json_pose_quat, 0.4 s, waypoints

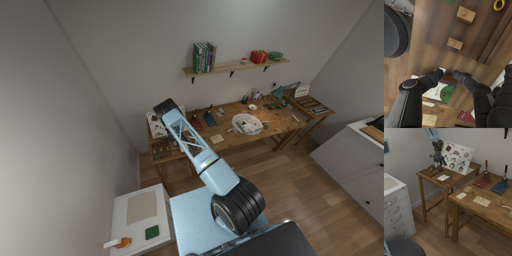R 794 137 932, 0 -1 -100, 96 27 0, 19, tips 0 -22 176, 30 124 157, 0 20 178, -30 122 160. Base. Camera 14 180 2043, 63 -20 -75, -30 -95 0
{"arm": {"position": [0.794, 0.137, 0.932], "rotation": [0.004, 0.603, 0.798, -0.002], "gripper": 0.019, "thumb": [0.000, -0.022, 0.176], "index": [0.030, 0.124, 0.157], "middle": [0.000, 0.020, 0.178], "ring": [-0.030, 0.122, 0.160]}, "base": [0.000, 0.000, 0.000]}

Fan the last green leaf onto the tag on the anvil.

{"arm": {"position": [0.751, 0.301, 0.920], "rotation": [0.003, 0.691, 0.723, 0.000], "ring": [-0.030, 0.125, 0.156]}}
